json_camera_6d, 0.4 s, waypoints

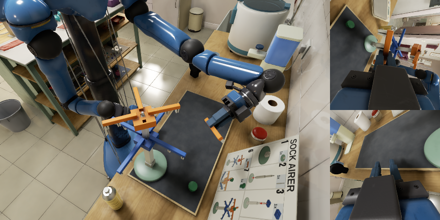R -60 54 882, 89 26 39, -18 96 -23, 28. L 159 49 609, -76 62 19, -60 -56 -56, 13. Base. Camera 1832, 0 -65 -76
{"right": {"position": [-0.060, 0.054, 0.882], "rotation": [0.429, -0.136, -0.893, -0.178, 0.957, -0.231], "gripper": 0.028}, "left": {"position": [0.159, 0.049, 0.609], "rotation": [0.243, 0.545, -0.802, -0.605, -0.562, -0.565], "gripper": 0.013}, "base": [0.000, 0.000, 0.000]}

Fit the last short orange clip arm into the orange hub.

{"right": {"position": [-0.061, 0.054, 0.882], "rotation": [0.429, -0.136, -0.893, -0.178, 0.957, -0.231], "gripper": 0.028}, "left": {"position": [0.053, 0.030, 0.517], "rotation": [0.283, 0.619, -0.733, -0.356, -0.642, -0.679], "gripper": 0.000}, "base": [0.000, 0.000, 0.000]}
